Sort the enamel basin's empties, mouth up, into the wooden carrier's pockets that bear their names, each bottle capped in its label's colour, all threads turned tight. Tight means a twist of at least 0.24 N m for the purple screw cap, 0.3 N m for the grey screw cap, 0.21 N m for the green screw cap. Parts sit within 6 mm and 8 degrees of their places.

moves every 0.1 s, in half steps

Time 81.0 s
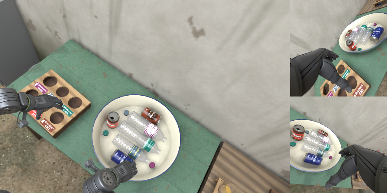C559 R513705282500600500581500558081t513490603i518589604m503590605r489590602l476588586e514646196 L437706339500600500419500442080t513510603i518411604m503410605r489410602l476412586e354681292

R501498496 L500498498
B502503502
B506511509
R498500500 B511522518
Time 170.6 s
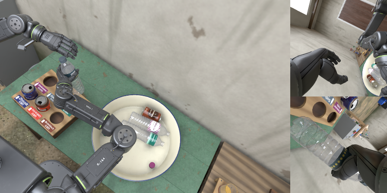C559 R449705397546511588414530541028t513518603i517560604m503558603r490558602l476563592e513694309 L453666385569572497438562547045t513490605i518432605m503432605r489431602l477430592e348682382

R379514538527488549500 L466434497488448502500
R400542529525488544500 L462420496486452510500
R430582517521488536500 L460406498487458516500
R461604506516492525500 L458398497489468517500
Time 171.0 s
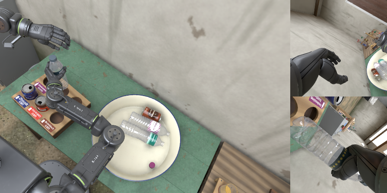C559 R434712402539509592408505538028t513518603i517560604m503558603r490558602l476563592e502709314 L447654386565576509425561527045t513490605i518432605m503432605r489431602l477430592e341674378

R482608499510494516500 L462402498e502446488
R494588497 L468420497
hold
R498528498
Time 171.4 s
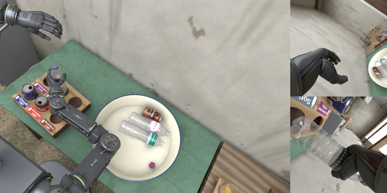C559 R433725402537508593407500537028t513518603i517560604m503558603r490558602l476563592e499723309 L443643386561578511422559521045t513490605i518432605m503432605r489431602l477430592e341667377

L496490497
hold
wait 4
R503496496 L503500496
hold
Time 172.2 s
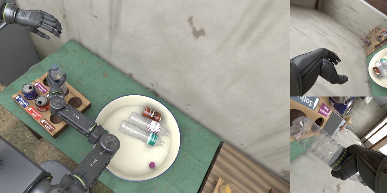C559 R433726402536508593407500537028t513518603i517560604m503558603r490558602l476563592e498724309 L442642386561578511422559520045t513490605i518432605m503432605r489431602l477430592e341667376

hold
hold
hold
R500508498502500498500
R498518498503500496500 L501498496
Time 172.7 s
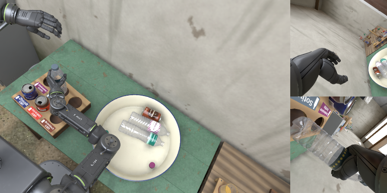C559 R433726402537508593407500537028t513518603i517560604m503558603r490558602l476563592e498724309 L442642386561578511422559521045t513490605i518432605m503432605r489431602l477430592e341667377

R498532498
R498542498
R501552496
R501558496e488530484
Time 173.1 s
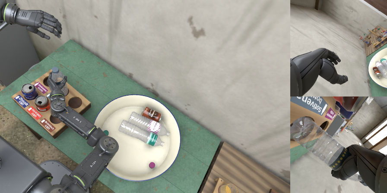C559 R433733402537507593407501537028t513518603i517560604m503558603r490558602l476563592e497727307 L442642386561578511422559520045t513490605i518432605m503432605r489431602l477430592e341667377

R501556496
R500550498
R500538498
R500524498
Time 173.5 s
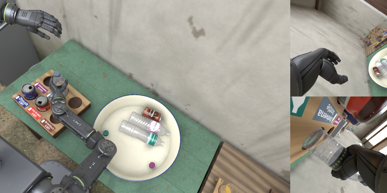C559 R433740402537507593407501537028t513518603i517560604m503558603r490558602l476563592e495732305 L442642386561578511422559521045t513490605i518432605m503432605r489431602l477430592e341667377

R501512496
hold
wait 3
Rt500511498i500495499m500500501r500499500l501498500
R500500498t499500500i500499500m500499500r500500501l500500501
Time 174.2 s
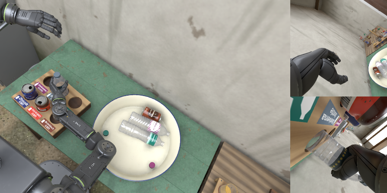C559 R433741402537507593407501537029t513517603i517560604m503558604r490558602l476564592e495733304 L442642386561578511422559521045t513490605i518432605m503432605r489431602l477430592e341667377

Rt500499500i500501500m500501500r500501500l500501500
Rt500499500i500501500m500502499r500502500l500501500
Rt500501500i500502500m500503500r500503499l501502500
Rt500501500i500502500m500503500r500503500l501503500
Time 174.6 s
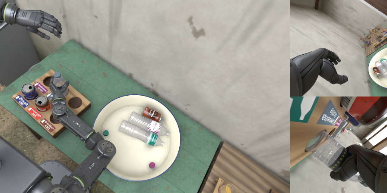C559 R433741402537507593407501537037t513512603i517564604m503560603r490560602l476567592e495733304 L442642386561578511422559521045t513490605i518432605m503432605r489431602l477430592e341667377

Rt499494500i500509500m500511501r500512500l500510500
Rt499487501i500516501m500516502r500516501l500513498
Rt500480500i500522499m500520501r500518500l502514495
R501498496t500481498i500514499m500514500r500514500l503511494
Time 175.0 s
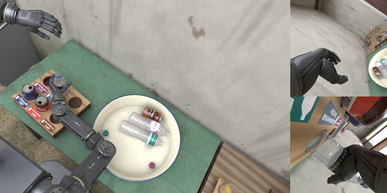C559 R433742402537507593407501537074t512495604i517584605m503579605r489579603l476582589e495733304 L442642386561578511422559520045t513490605i518432605m503432605r489431602l477430592e341667377

Rt501487497i500504500m500508500l503509494
Rt500495498i500498501l501508495
Rt500504501l499501499
R501500496t500507502l499498501
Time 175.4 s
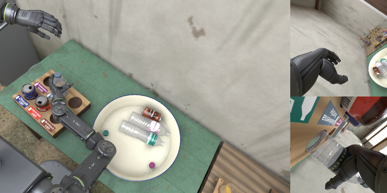C559 R433742402537507593407501537081t512489603i517584605m503584605r490585603l478585587e495733304 L442642386561578511422559521045t513490605i518432605m503432605r489431602l477430592e341667377

Rl499498501
R501502496t500504501l499500500
R499502496t500502501
R499504496l499503499
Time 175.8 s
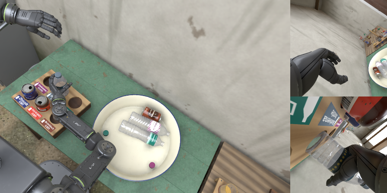C559 R433742402537507593407501537078t512494604i517584605m503584605r490585603l477582589e495733304 L442642386561578511422559521045t513490605i518432605m503432605r489431602l477430592e341667377

R499502494
R499502492l499503499
R498500489
R498500488t500501500
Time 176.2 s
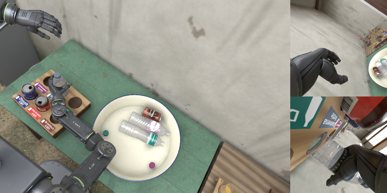C559 R432742401537507593407501537078t512494604i517584605m503584605r490585603l476585588e495734304 L442642386561578511422559520045t513490605i518432605m503432605r489431602l477430592e341667377

R496498485
R496498485t500501500
R494498485l501500500
R496498485
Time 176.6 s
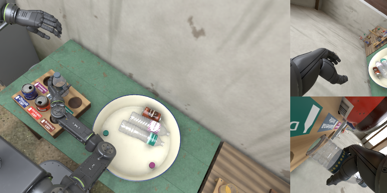C559 R432743399537507593407501537076t513495605i517584605m503584605r490585603l477584588e495734303 L442642386561578511422559521045t513490605i518432605m503432605r489431602l477430592e341667377

R496498487t500499500
hold
hold
R497498491
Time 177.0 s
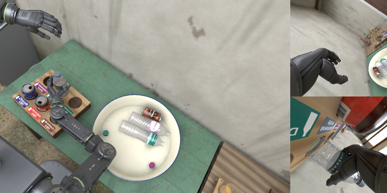C559 R431742398537507593407501537077t512494605i517584605m503584605r490585603l477584588e495735302 L442642386561578511422559521045t513490605i518432605m503432605r489431602l477430592e341667377

R492486476
R483464451
R485438429500500502500t500497499i500503499m500504500r500504500l500502499
R495416416499500506500e537478494
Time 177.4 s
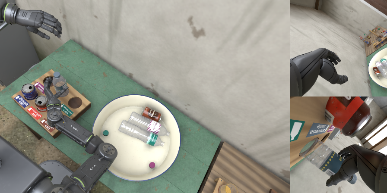C559 R429737391536507593407500537081t512493604i517586605m503586605r490587603l477585587e496734302 L442642386561578511422559521045t513490605i518432605m503432605r489431602l477430592e341667377

R527414417496502515500e556476478
R572430426491502529500i500501500e578478454
R613452439488504539500e595482426 L507496493500498502500
R638468449485506544500 L517492484
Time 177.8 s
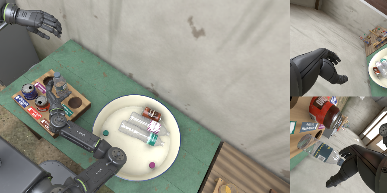C559 R439728381536517592408489538081t512491604i517588605m503588605r490588603l477586587e507731296 L443642386561578511421559520045t513490605i518432605m503432605r489431602l477430592e341667377

R647478454482510548500 L529508472495492507500
R648486459480512548500 L542544462488484512500
R648490459480514548500 L549578457481476517500
R646496458478516547500 L552596455476470523500
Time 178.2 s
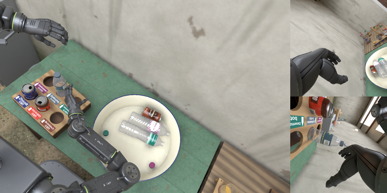C559 R461726374534535587415471545081t512491604i517587605m503588605r490588603l477586587e521728280 L449649381555583511417554510045t513490605i518432605m503432605r489431602l477430592e343665377

R642498458478518547500 L549602457474466526500
R638500457477520545500e557450396 L549604457473464528500e532474505
R635502454477522543500e548446400 L551608457473464528500e541470507
R631504452475524543500e542442403 L552612455473462528500
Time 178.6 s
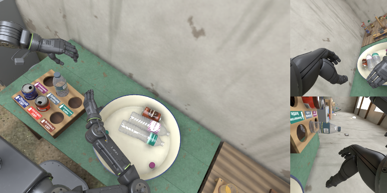C559 R482727367532553579429458557081t512491604i517587605m503588605r490588603l477586587e530721263 L456665375541591507410541487045t513490605i518432605m503432605r489431602l477430592e347662378

R627506451477526541500e533444406 L554620454475462528500
R622508448475528541500 L556624452477460529500
R618510448478530539500 L560630453480460527500
R614512447478532539500 L562632451482460525500
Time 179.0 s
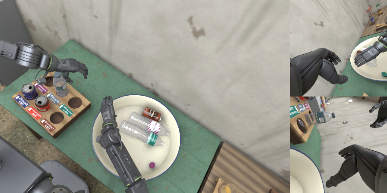C559 R501729359529569567448453571081t512491604i517587605m503588605r490588603l477586587e534713249 L464685368525597503410524464045t513490605i518432605m503432605r489431602l477430592e358658380

R610514446478532537500 L563634449484462524500
R606516446478532537500 L563632447486464522500e635498507
R602516445478534537500 L563632447489466520500
R600518445480536535500 L565630447491466519500
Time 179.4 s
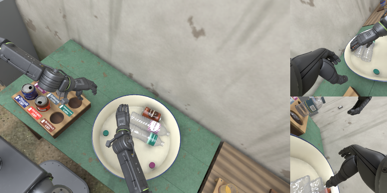C559 R517732351524581553471454584081t512491604i517587605m503588605r490588603l477586587e535705238 L474705360513599499416510447045t513490605i518432605m503432605r489431602l477430592e377657381

R596518444480538535500 L565630445493466517500
R594520446483538534500 L565630445496468515500e650524473
R589520447483538534500 L565632445498470514500e650522459
R587520449485538534500 L565630445500470512500e646532450
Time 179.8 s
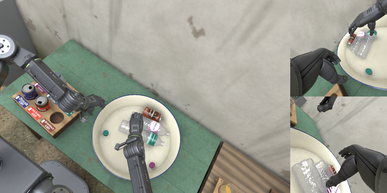C559 R531736342518589541496459591081t512491604i517587605m503588605r490588603l477586587e535700230 L484725352504600497426501433045t513490605i518432605m503432605r489431602l477430592e400661378

R585522451485540534500 L563632447503472509500e638556449
R584524453485542532500 L561632449503472507500
R584536455487540530500 L552636455503476505500e604614458
R585552459489538529500 L540640464504482503500e573646471
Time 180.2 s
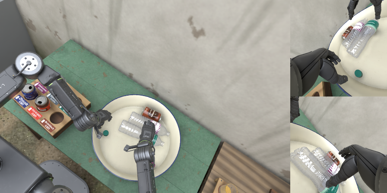C559 R544740335509594532522467592081t512491604i517587605m503588605r490588603l477586587e534696226 L493746344500600499436499423045t513490605i518432605m503432605r489431602l477430592e420671370

R575568471492532523500 L526634476e539662484
R552576490494522515500e503522517 L512620486e512658490
R528568502 L503590494e497622495
R509546506497506504500 L496554499500498498500e492578497
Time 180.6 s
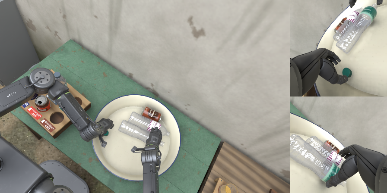C559 R552751333504596528535473589081t512491604i517587605m503588605r490588603l477586587e534699226 L496763342499600500439500421045t513490605i518432605m503432605r489431602l477430592e425693368

R501522504
L496508499
hold
hold
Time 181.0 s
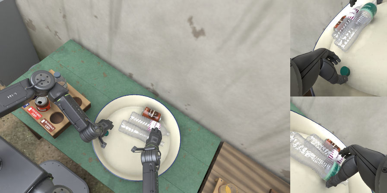C559 R553753333504596527536473589081t512491604i517587605m503588605r490588603l477586587e534700228 L496765342500600500439500421045t513490605i518432605m503432605r489431602l477430592e424698368

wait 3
R494498501 L495498503
hold
hold
L496498501
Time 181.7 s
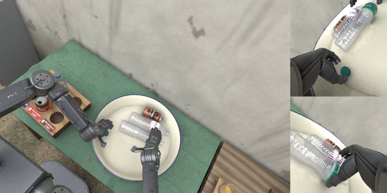C559 R552753333504596527536473589081t512491604i517587605m503588605r490588603l477586587e534700228 L496765343500600500439500421045t513490605i518432605m503432605r489431602l477430592e423698368

hold
hold
R499524506
R502548512502502498500 L498502500
R503568519 L496514499
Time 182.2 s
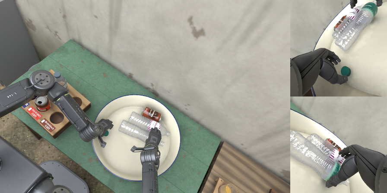C559 R553756334504596528536473589081t512491604i517587605m503588605r490588603l477586587e534701229 L495765343500600500439500421045t513490605i518432605m503432605r489431602l477430592e423698368

R503572519 L496528499
R503564517 L496536499
R502554514 L496538499
R500540510 L496530499
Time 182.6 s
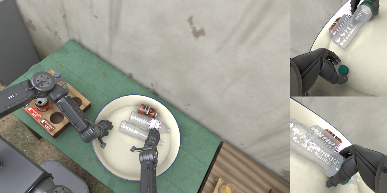C559 R554766337505596528537472589081t512491604i517587605m503588605r490588603l477586587e534707233 L495770343500600500439500421045t513490605i518432605m503432605r489431602l477430592e423701368

R499524506 L496522499
Le498516498
hold
hold
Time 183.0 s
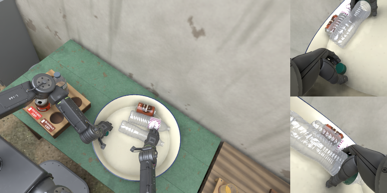C559 R554770338505596528537472589081t512491604i517586605m503588605r490588603l477586587e533710234 L495773343500600500439500421045t513490605i518432605m503432605r489431602l477430592e423703367

Rt500506501i500496501m500497500r500498500l500498501 L498498500500500500500t500497500i500503500m500503500r500503500l500503500
R498498500t500508501i500494501m500495500r500496500l500496502 Lt499495500i500505500m500505500r500505500l500505500
Rt500507501i500494500m500495500 Li500505500m500505500r500505500l500505500
Rt500505500i500496500m500495500r500496500l500499501 Lt500495500i500505500m500505500r500505500l500505500
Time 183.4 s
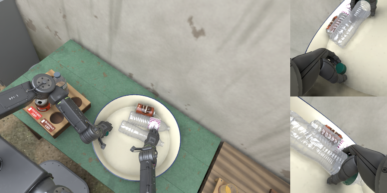C559 R554770338505596528537472589071t513498605i517581606m503583605r490585603l477583588e533710234 L495773343500600500439500421037t512486605i518436605m503436605r489435602l477435592e423704367

Rt500504500i500497500m500495500r500496500l500499501 Lt500496500i500505500m500505500r500505500l500505500
Rt500504500i500496500m500495500r500496500l500498501 Lt500496500i500505500m500505500r500505500l500505500
Rt500499500i500499500m500495500r500496500l500496502 Lt500496500i500505500m500505500r500505500l500505500
Ri500502500m500495500r500496500l500501500 Lt500495500i500505500m500505500r500504500l500505500
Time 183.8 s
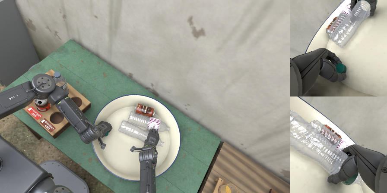C559 R554770338505596528537472589064t513500604i517577605m503577605r490580602l477581589e533710234 L495773343500600500439500421027t513482605i518442605m503442605r489441602l477441592e423704367

Rm500495500r500496500 Lt500500499i500500499m500506500r500504500l500505500
Rm500495500r500496500 Lt500494499i500503499m500502499r500506500l500505500
Rt500507501i500498500m500499500r500495500l500499500 Lt501483496i500508498m500503498
Rt500519501i500491501m500497500 Lt502473492i499513497m500505498
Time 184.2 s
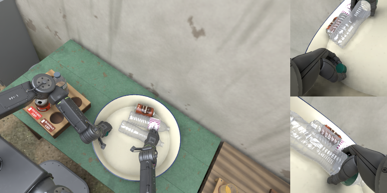C559 R554770338505596528537472589065t513499605i517579606m503574605r490575602l477581589e533710234 L495773343500600500439500421025t513481604i518443605m503444605r489448602l476447592e423704367

Rt501529498i500486500m500494499l500498501 Lt502479494i499511497
Rt501530497i500487500m500491499r500496500l500497501 Li499513496m501507497r500501500
Rt500528496i500487500m501489498r500495500 Li500514496m501508497
Rm501488498r500494500l500498501 Lt501480494
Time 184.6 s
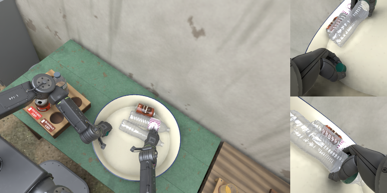C559 R554770338505596528537472589053t514508605i517574606m503574605r489573602l477577591e533710234 L495773343500600500439500421023t513479604i518443605m503443605r489449602l476447592e423704367

Ri500486499r500494499l500495502 Lt501479493i499514496
Rt499523497r500494499
Lt501478493i499515496m501508497
Ri500489500r501494500l501499500
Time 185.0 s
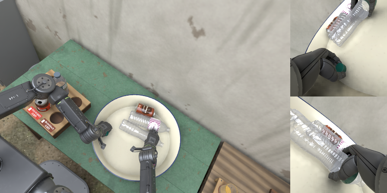C559 R554770338505596528537472589051t515508605i517572605m503571605r489571602l477575592e533710234 L495773343500600500439500421023t513479604i518443605m503443605r489449602l476447592e423704367

Lt502477492i499515495
R496492499t497524496i500490500m500491499l501500500 L498494500t502476492i499515495m500509497
R496464499 L498464500i499516495e505462505
R496428499500498498500 L496428501t502475491e507432509
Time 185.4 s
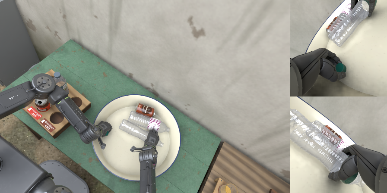C559 R554769338505596528537472589051t514508605i517572606m503571605r490571602l477575592e533709234 L495772343500600500439500421023t513479604i518443605m503443605r489449602l476447592e423703368

R496392499499494492500 L483394518e494384523
R494374501499488484500e509448483 L468380535t503474491e478356527
R485382506498482473500e506456487 L452376559497500504500t503474490i499517494m501510496e455338531
R476400512497478465500 L442378574493498505500e430352535
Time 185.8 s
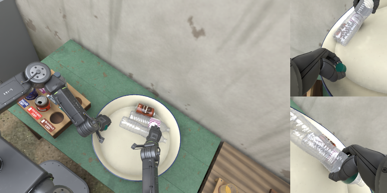C559 R554752338510595528531470590051t514508605i517572606m503571605r490571602l477576591e535702231 L492756347500600500439500421022t513478604i519443606m503443606r489449602l476447592e421684371

R465422519498474459500 L434382585489494506500e411384539
R460436524499472457500t496524497l501500500 L431386588485492508500e397396534
R453446529499472455500 L431386588483488507500e395404526
R451452531499472455500 L432384586483484507500e396416518
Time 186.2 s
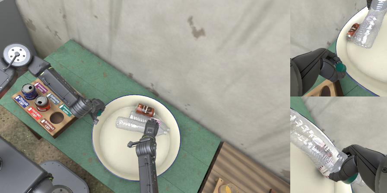C559 R549741341526592529511467594051t513508605i517572606m503571605r490571602l477576591e535700232 L483739360497600494442493419022t513478604i519443605m503443605r489449602l476447592e407666377

R446456532499472455500 L430380582483480503500e397418508
R444460534499472455500m501492499l500501500 L431376576484474501500e399422500
R444464536499472455500 L432372570484470498500e402428493
R441466537499472455500 L433370562483464493500e408426481
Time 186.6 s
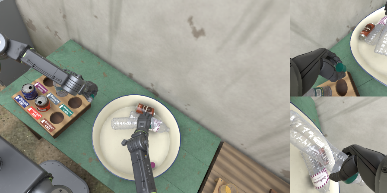C559 R542735347543584534490468594051t512508605i518572606m504571605r490571602l477577591e536701236 L473721372497599485452485414022t513478604i519443605m503443605r489449602l476447592e391654378

R441468537499474455500t499524497 L437370555484460487500e413432476
R441468537499474455500 L442374546484456483500e420428465
R440470535499474455500 L448382536487454482500e428440466
R440470535499472455500 L453392527487452480500e437444462
